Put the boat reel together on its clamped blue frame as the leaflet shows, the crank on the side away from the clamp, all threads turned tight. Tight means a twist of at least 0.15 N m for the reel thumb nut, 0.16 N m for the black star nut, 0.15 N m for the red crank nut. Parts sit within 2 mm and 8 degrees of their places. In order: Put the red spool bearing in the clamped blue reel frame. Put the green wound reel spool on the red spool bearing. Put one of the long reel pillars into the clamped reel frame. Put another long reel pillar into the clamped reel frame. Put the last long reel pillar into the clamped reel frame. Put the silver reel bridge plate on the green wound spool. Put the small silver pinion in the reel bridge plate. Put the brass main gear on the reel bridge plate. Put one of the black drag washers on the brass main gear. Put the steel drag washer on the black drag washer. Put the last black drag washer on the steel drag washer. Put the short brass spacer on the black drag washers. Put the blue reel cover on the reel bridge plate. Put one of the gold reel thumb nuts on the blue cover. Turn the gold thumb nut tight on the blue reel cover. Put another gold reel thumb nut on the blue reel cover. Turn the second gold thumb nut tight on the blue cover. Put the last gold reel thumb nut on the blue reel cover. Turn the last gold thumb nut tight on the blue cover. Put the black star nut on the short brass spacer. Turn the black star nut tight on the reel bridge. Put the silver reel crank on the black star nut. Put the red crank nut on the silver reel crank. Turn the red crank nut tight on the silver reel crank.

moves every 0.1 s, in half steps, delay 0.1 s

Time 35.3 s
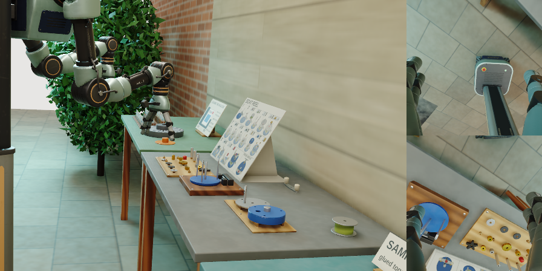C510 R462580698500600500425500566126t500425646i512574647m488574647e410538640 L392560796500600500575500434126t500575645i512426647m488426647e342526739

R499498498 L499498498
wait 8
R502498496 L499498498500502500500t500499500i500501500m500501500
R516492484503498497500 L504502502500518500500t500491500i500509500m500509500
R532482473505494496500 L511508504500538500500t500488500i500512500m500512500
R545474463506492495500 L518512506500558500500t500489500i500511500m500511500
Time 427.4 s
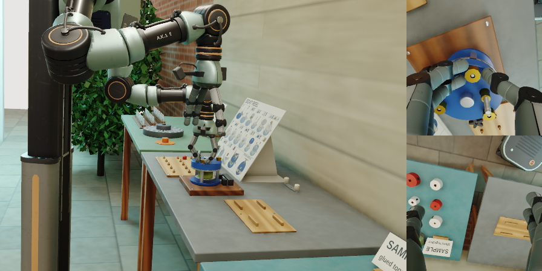C510 R504542527503600500453501588126t500425646i512574647m488574647e432506497 L505598683500600500401500514018t500518645i512484646m488481646e425539687

L498498501500426500500i500497501
L500498503500404500500t500501500
L501498502500402500500t500497501i500502501m500502501
L498500501500436500500t500496500i500504500m500504500
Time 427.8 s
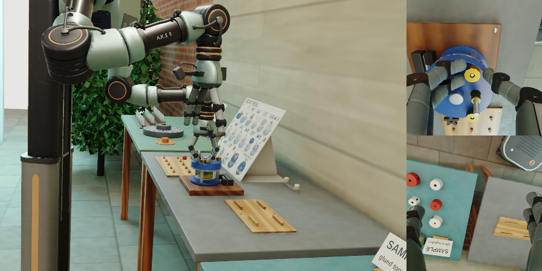C510 R504542527503600500453501588126t500425646i512574647m488574647e432506497 L505598683500600500404500471021t500520645i512482646m488481646e426539687

L498500501500472500500t500495500i500505500m500504500
Lt500494500i500505500m500505500
L498498501t500499500i500505500m500505500
Li500505500m500502500
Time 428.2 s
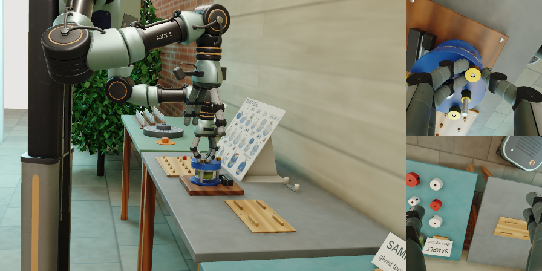C510 R504542527503600500453501588126t500425646i512574647m488574647e432506497 L505598683500600500417500445014t500516646i512486647m488485647e426539687

Lt500491496i500506497m500505497
Lt500482492i500511495m500511495
L497500500499502498500t500475487i500516492m500517492
L497498500499514498500
L498498501500530500500t500478489m500517493
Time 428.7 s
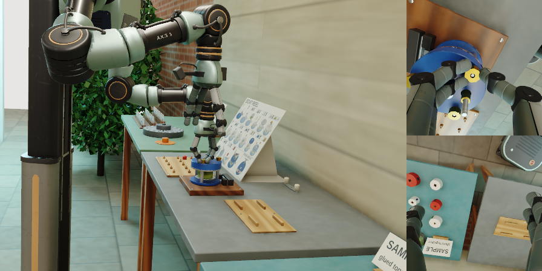C510 R504542527503600500453501588126t500425646i512574647m488574647e432506497 L505598683500600500416500445009t500514645i512489646m488486646e426539687

L498498501500538500500
L500496500500540500500
L498496501500540500500
L498498501500542500500
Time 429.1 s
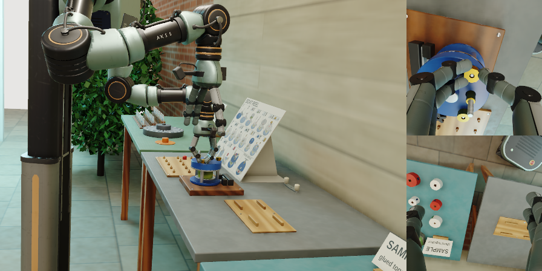C510 R504542527503600500453501588126t500425646i512574647m488574647e432506498 L505598683500600500406500466009t500513645i512489646m488486646e426539686

L498498501499542498500
L498498501499542498500
L498498501500542500500
L499498498500540500500
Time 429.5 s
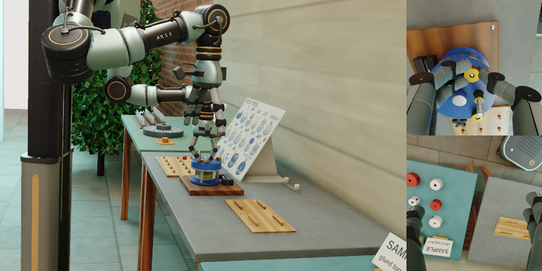C510 R504542527503600500453501588126t500425646i512574647m488574647e432506498 L505598683500600500400500495009t500513645i512488646m488486646e425539687

L497498497500526500500i500517492
hold
hold
Lt500482492i500515494m500512495
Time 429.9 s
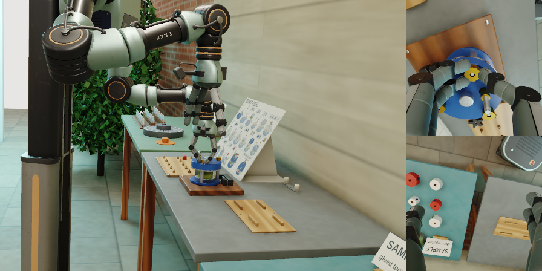C510 R504542527503600500453501588126t500425646i512574647m488574647e432506498 L505598684500600501401500513009t500513645i512487646m488488646e425539687

Lt500493497i500506498m500505498
Lt500501500i500499500m500499500
Lt500502500i500498500m500498500
L497498497t500503500i500497500m500497500
Lt500503500i500496500m500497500
hold
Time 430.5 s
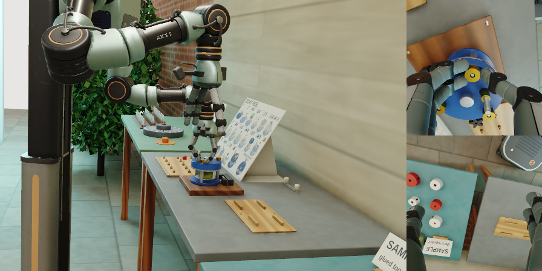C510 R504542527503600500453501588126t500425646i512574647m488574647e432506497 L505598683500600500401500513015t500516645i512485646m488484646e425539687

hold
L497500503500496500500
L500500503500458500500
L500498503500412500500
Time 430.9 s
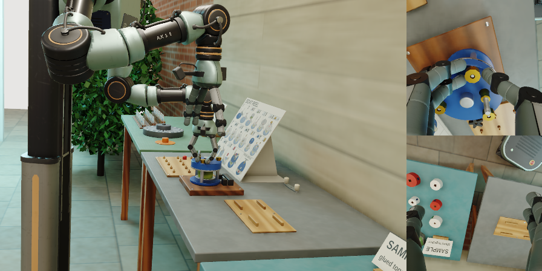C510 R504542527503600500453501588126t500425646i512574647m488574647e432506497 L505598683500600500401500513019t500519645i512482646m488482646e425539686

L501498502500384500500
L501498502500386500500t500497500i500503500m500503500
L500500500500424500500t500495500i500505500m500504500
L498500501499468498500m500504500
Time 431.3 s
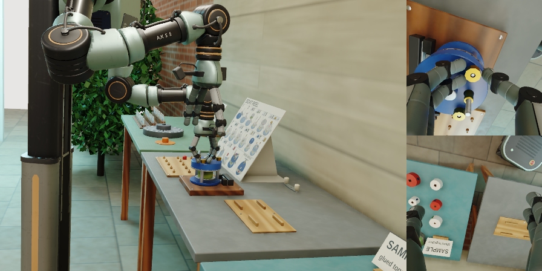C510 R504542527503600500453501588126t500425646i512574647m488574647e432506497 L505598683500600500416500445019t500518645i512482646m488483646e426539686

Lt500501500i500505500m500501500
Li500505500m500499500
Li500505500
Lt500496499i500502499m500503499
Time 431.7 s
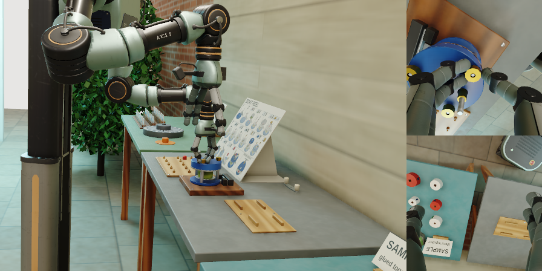C510 R504542527503600500453501588126t500425646i512574647m488574647e432506497 L506598683500600500425500434015t500518646i512487647m488484647e426539687

Lt500488496i500507497m500509497
Lt500482493i500511495m500513495
Li500512495
L498498501500502500500m500513495
L498498501500514500500
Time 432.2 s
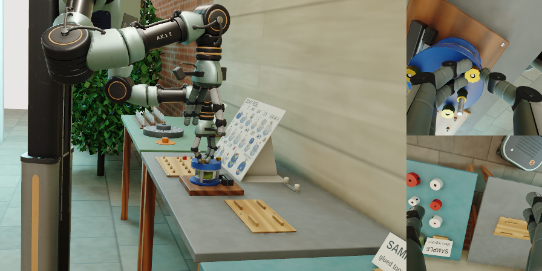C510 R504542527503600500453501588126t500425646i512574647m488574647e432506497 L505598683500600500425500434010t500515645i512489646m488485646e426539687

L498498501500528500500
L497498500500538500500
L497498500500540500500
L497498500500540500500
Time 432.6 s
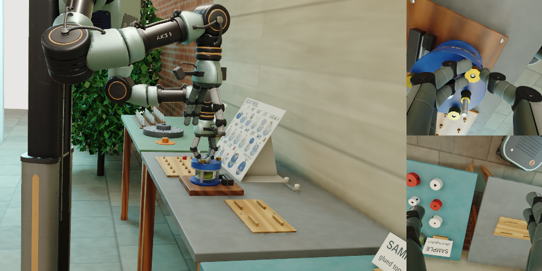C510 R504542527503600500453501588126t500425646i512574647m488574647e432506497 L505598683500600500415500447010t500515645i512489646m488486646e426539686

L498498501500540500500t500483492i500513494m500514495
L498498501500540500500t500481491i500514494m500515494
L498498501500542500500t500479489i500516493m500517493
L497498500500542500500
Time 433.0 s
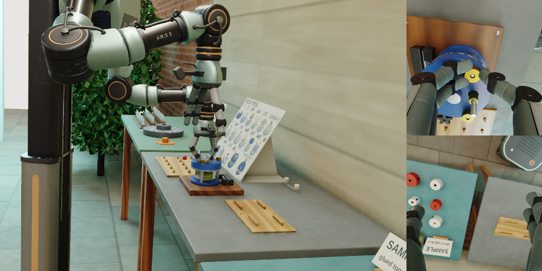C510 R504542527503600500453501588126t500425646i512574647m488574647e432506498 L505598683500600500404500474009t500514645i512490646m488487646e426539686

L497498500500540500500
L497498500500526500500
hold
hold
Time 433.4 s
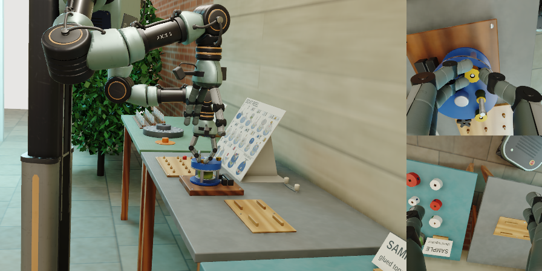C510 R504542527503600500453501588126t500425646i512574647m488574647e432506498 L505598683500600501400500498008t500514645i512490646m488487646e426539686

Lt500483492i500513494m500513495
Lt500493497i500505498m500505498
Lt500501500i500499500m500499500
Lt500502500i500498500m500498500
Lt500503500i500497500m500497500
Lt500503500i500496500m500497500
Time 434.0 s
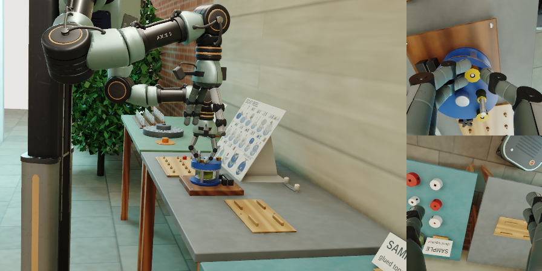C510 R504542527503600500453501588126t500425646i512574647m488574647e432506497 L505598683500600500400500499013t500516645i512488646m488485646e426539686

Lt500503500i500497500
Lt500501500
hold
Li500497500
L500498503500496500500t500501500
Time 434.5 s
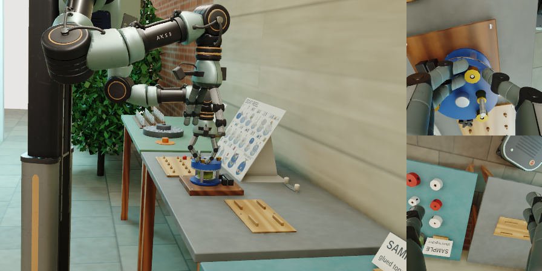C510 R504542527503600500453501588126t500425646i512574647m488574647e432506497 L505598683500600500400500500019t500519645i512484646m488482646e426539686

L500498503499464498500i500497500m500499500
L500498503499426498500
L500500503500404500500t500501500
L501498502500404500500t500497500i500503500m500503500
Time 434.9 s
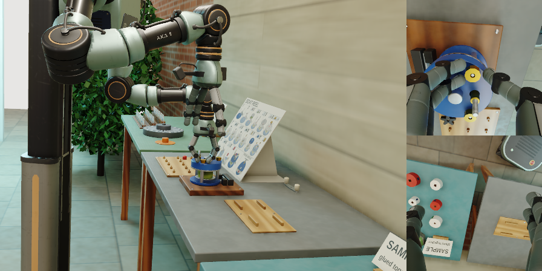C510 R504542527503600500453501588126t500425646i512574647m488574647e432506497 L505598683500600500406500467022t500520645i512481646m488481646e425539687

L500498500500434500500t500496500i500504500m500505500
Li500504500
Lt500496500i500504500m500505500
L497500503500500500500t500501500i500504500m500500499
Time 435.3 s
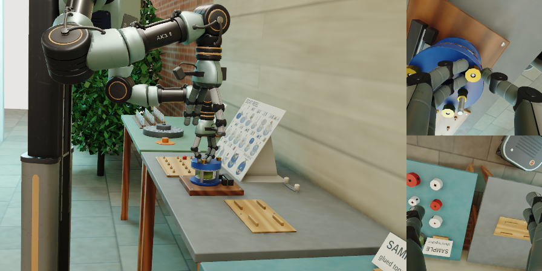C510 R504542527503600500453501588126t500425646i512574647m488574647e432506498 L506598683500600500425500434015t500517645i512485646m488484647e426539686

Lt500501500i500504500m500500499
Li500505500
Lt500492497i500504498m500506498
Lt500486495i500508496m500511497
hold
L498498501499502498500i500508496
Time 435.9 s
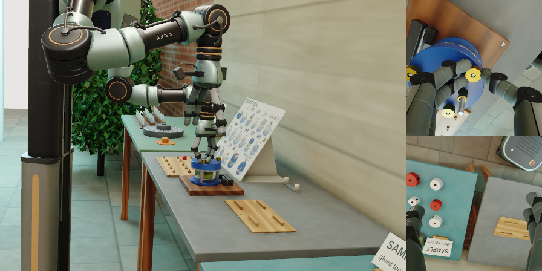C510 R504542527503600500453501588126t500425646i512574647m488574647e432506497 L506598683500600500425500434011t500516645i512488646m488486646e426539687

L498498501499514498500t500486494i500510496m500511496
L498498501500530500500t500485493m500513495
L499498498500538500500t500484493i500511496
L499498498500540500500t500482492i500513495m500515494
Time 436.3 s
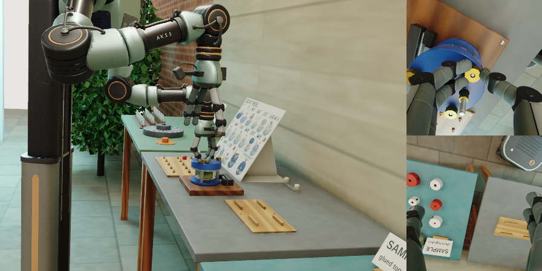C510 R504542527503600500453501588126t500425646i512574647m488574647e432506497 L505598683500600500419500442010t500515645i512489646m488486646e426539687

L497498500500540500500t500480490i500515494m500517493
L497498500500540500500t500479489i500515493
L497498500500540500500t500479490
L497498500500542500500
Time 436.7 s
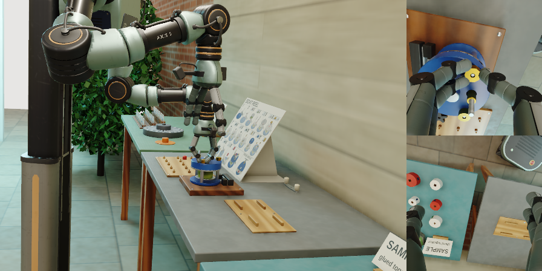C510 R504542527503600500453501588126t500425646i512574647m488574647e432506498 L505598683500600501406500467009t500514645i512489646m488487646e426539686

L497498500498542501500
L497498500498538501500
L497498500499526498500
hold
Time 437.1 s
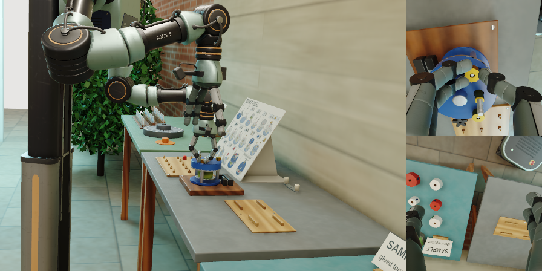C510 R504542527503600500453501588126t500425646i512574647m488574647e432506498 L505598683500600500400500495008t500514644i512489645m488487646e426539687

L499498498500504500500
hold
hold
Lt500484492i500512495m500514494
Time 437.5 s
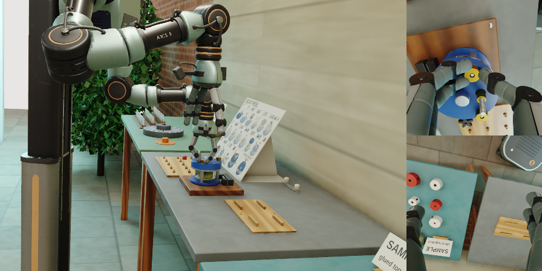C510 R504542527503600500453501588126t500425646i512574647m488574647e432506498 L505598683500600501400500499009t500514645i512489646m488487646e425539686

Lt500494497i500505498m500505498
Lt500501500i500499500m500499500
Lt500502500i500498500m500498500
Lt500502500i500497500m500497500
Lt500503500i500496500m500496500
Lt500505500i500493500m500495500
Li500494501m500495500
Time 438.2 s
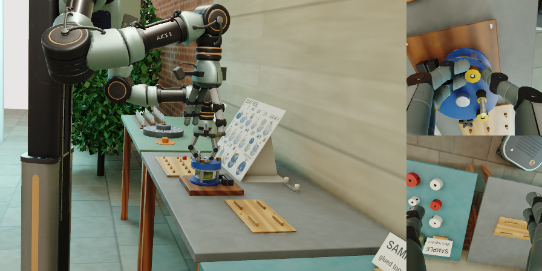C510 R504542527503600500453501588126t500425646i512574647m488574647e432506497 L505598683500600500400500500016t500517645i512486646m488483646e426539686

Lm500497500
Lm500499500
Li500499500
Li500499500
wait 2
L497474503
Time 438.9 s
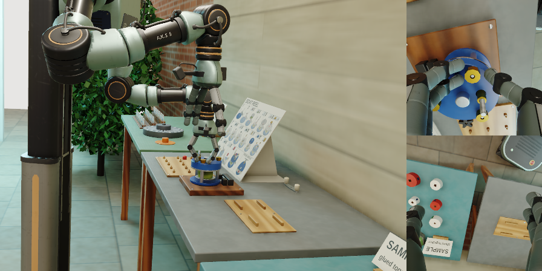C510 R504542527503600500453501588126t500425646i512574647m488574647e432506497 L505598683500600500400500500025t500522645i512480647m488479646e426539686

L501450504500496500500
L511438514500482500500
L524444527500464500500t500501500
L537464539500448500500t500497499i500503499m500503499
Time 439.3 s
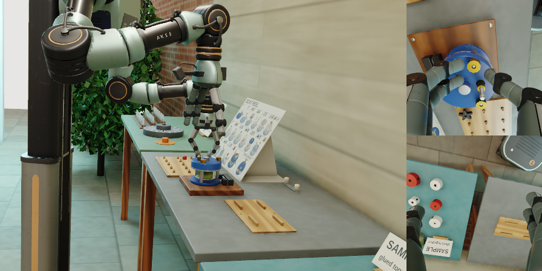C510 R504542527503600500453501588126t500425646i512574647m488574647e432506497 L506590684500600500400500495025t500522645i512479647m488479646e427539688

L543492545498438501500t500499500i500501500m500501500
L545518548498434501500t500498500i500502500m500502500
L544534547499436498500t500495499i500504499m500504499
L534540535500452497500t500501501i500499501m500500501
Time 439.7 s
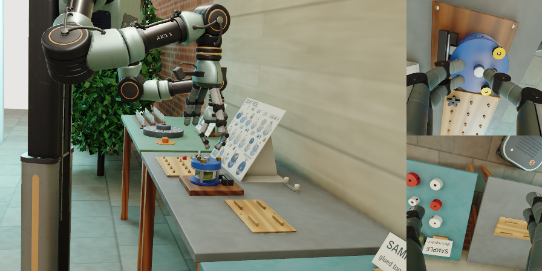C510 R504542527503600500453501588126t500425646i512574647m488574647e432506498 L515587693499600500411499455023t500520645i512481646m488480646e436538697

L519534520502472499500
L506520511502486499500i500497501m500498501
Li500499500
hold
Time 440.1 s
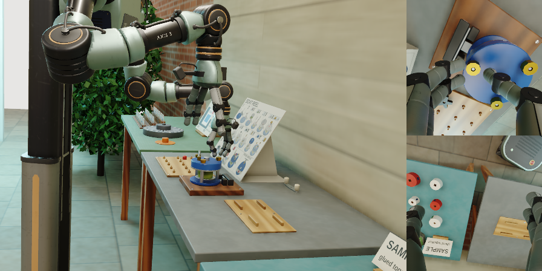C510 R504542527503600500453501588126t500425646i512574647m488574647e432506497 L520594698500600500425500434023t500521645i512480647m488480647e441537700

hold
L498512501
L499524498t500496500i500505500m500505500
L499520498t500495500m500506500
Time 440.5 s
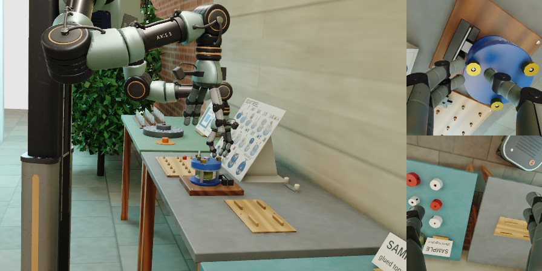C510 R504542527503600500453501588126t500425646i512574647m488574647e432506497 L520595698500600500425500434024t500521646i512480647m488480647e440537700

Lt500495500i500505500
Lt500495500i500506500m500506500
Lt500495500i500506500m500506500
Lt500500499i500506500m500501500
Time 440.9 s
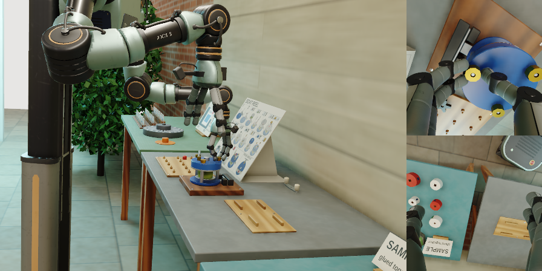C510 R504542527503600500453501588126t500425646i512574647m488574647e432506497 L520598697500600500425500434014t500517646i512485647m488485647e440537699

Lt500491496i500506497m500507497
Lt500482492i500512494m500514494
L497500500498502501500t500479490i500515492m500516492
L499498498500516500500t500483493i500511495m500513495
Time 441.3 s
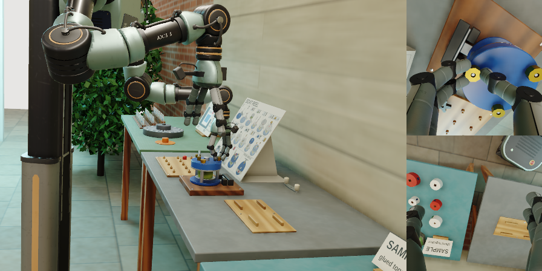C510 R504542527503600500453501588126t500425646i512574647m488574647e432506497 L520598697500600500425500434010t500515645i512488646m488487647e440537699

L500498500500530500500
L499498498499538498500
L498498501499540498500t500483492i500511495m500514494
L498498501500542500500t500481491i500513494m500515493
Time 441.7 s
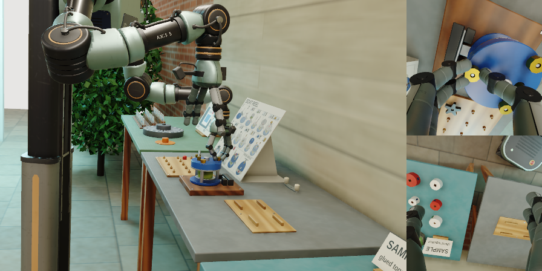C510 R504542527503600500453501588126t500425646i512574647m488574647e432506497 L520598697500600500413500451009t500514645i512488646m488487647e440537699

L500498500500542500500t500479489i500515493m500517492
L499498498500540500500t500478489i500517493
L497498497499542498500i500518492
L499498496500540500500m500514494
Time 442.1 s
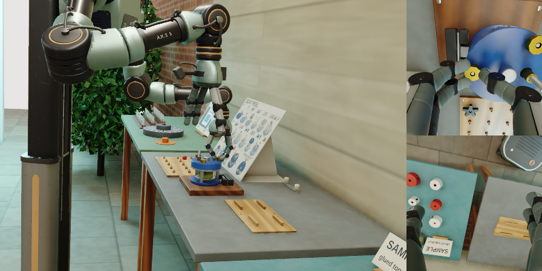C510 R504542527503600500453501588126t500425646i512574647m488574647e432506498 L520598698500600501403500478008t500514645i512487646m488490646e440537699

L499498496498538501500
L498498494498526501500i500520491m500511495
hold
hold
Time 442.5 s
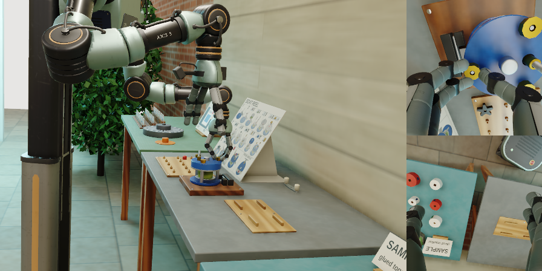C510 R504542527503600500453501588126t500425646i512574647m488574647e432506498 L520598699500600500400500499008t500514645i512485647m488492645e440537700

L499498493t500484493i500517494m500507497
L498498494500494500500t500494498i500506498m500502499
L501498494500454500500t500501500i500499500m500499500
L501498494500410500500t500502500i500498500m500498500
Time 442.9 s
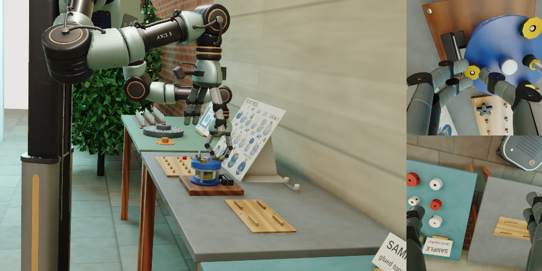C510 R504542527503600500453501588126t500425646i512574647m488574647e432506497 L520598699500600500400500494009t500514645i512485647m488491646e440537700

L502498493500384500500t500503500i500497500m500497500
L502498496500386500500t500500501i500501500m500503501
L500498497499426498500t500495498i500505499m500504499
Lt500485494i500512496m500511496
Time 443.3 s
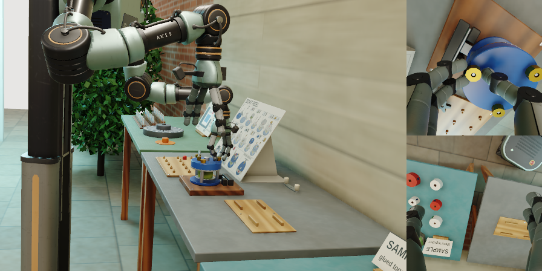C510 R504542527503600500453501588126t500425646i512574647m488574647e432506497 L520598698500600500431500428015t500518646i512483647m488487647e441537699

L497500500500494500500t500478489i500517493m500518491
L497500500500502500500t500477489i500515493m500520490
L499498498500516500500i500514494m500520490
L499498498500530500500m500520491
